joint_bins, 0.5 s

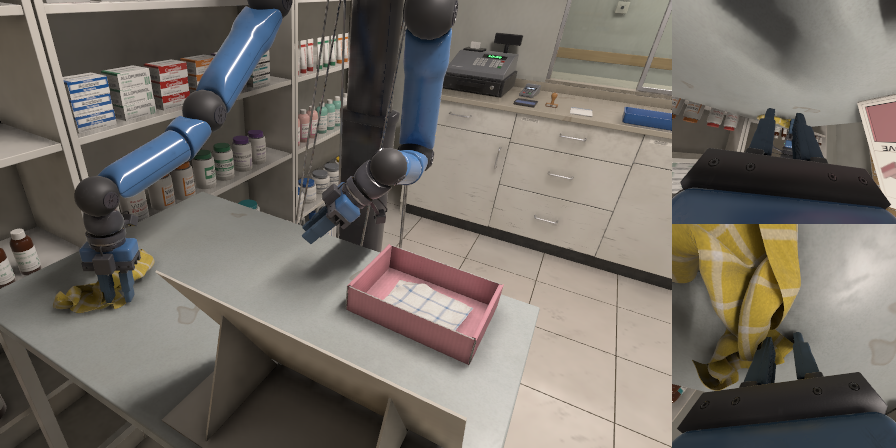R joints -4 45 36 2 -78 -32, 680 -172 838, 5 3 -100, -57 82 0, 28. L joints 9 -17 129 40 -90 -59, 397 118 946, 37 -60 -71, 85 53 0, 27. Torso joints 714. Base. Camera 1089 553 1439, -76 -41 -50, -50 87 4

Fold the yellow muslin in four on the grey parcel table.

128 136 112 127 134 129 75 128 128 128 128 128 128 73 128 128 128 128
